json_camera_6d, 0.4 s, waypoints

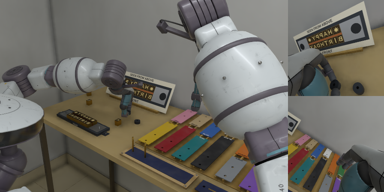R 173 1 725, -1 92 38, 64 -29 71, 119, tips 21 -14 152, 30 130 154, 6 130 155. L -75 78 1203, 0 92 40, -13 39 -91, 9, tips 24 -37 133, 26 -77 135, 9 -56 78. Base. Camera 562, 1 -92 -38
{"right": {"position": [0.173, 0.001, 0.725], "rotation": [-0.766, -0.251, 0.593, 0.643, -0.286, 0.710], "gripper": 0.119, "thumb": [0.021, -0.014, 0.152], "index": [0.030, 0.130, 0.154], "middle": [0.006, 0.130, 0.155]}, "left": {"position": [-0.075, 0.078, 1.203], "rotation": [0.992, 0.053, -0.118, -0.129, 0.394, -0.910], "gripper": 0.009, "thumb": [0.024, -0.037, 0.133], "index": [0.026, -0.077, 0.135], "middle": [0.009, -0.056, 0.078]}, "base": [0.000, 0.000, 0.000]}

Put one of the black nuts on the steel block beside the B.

{"right": {"position": [0.173, 0.001, 0.725], "rotation": [-0.766, -0.251, 0.592, 0.643, -0.286, 0.710], "gripper": 0.119, "thumb": [0.021, -0.014, 0.152], "index": [0.030, 0.130, 0.154], "middle": [0.006, 0.130, 0.155]}, "left": {"position": [-0.099, 0.056, 1.169], "rotation": [0.995, 0.043, -0.095, -0.104, 0.395, -0.913], "gripper": 0.000, "thumb": [0.024, -0.043, 0.131], "index": [0.027, -0.072, 0.133], "middle": [0.009, -0.056, 0.079]}, "base": [0.000, 0.000, 0.000]}
